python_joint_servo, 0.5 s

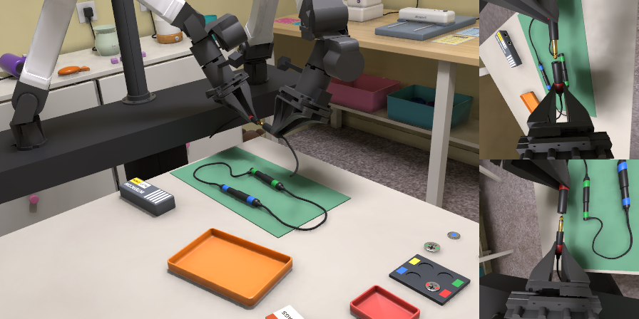R joints 72 29 102 25 106 -100, 288 118 868, 38 27 -88, -13 -93 -34, 12. L joints 16 35 89 54 61 9, 393 110 867, -11 -48 -87, 10 87 -49, 15. Camera 1154 -473 1259, -76 49 -43, 57 82 -8
right.servo_j([1.258, 0.512, 1.784, 0.444, 1.849, -1.743])
right.gripper.move(0.012)
left.servo_j([0.283, 0.616, 1.550, 0.942, 1.060, 0.160])
left.gripper.move(0.015)

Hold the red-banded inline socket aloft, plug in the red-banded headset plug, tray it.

right.servo_j([1.233, 0.522, 1.768, 0.446, 1.839, -1.760])
right.gripper.move(0.002)
left.servo_j([0.283, 0.616, 1.551, 0.939, 1.060, 0.160])
left.gripper.move(0.005)
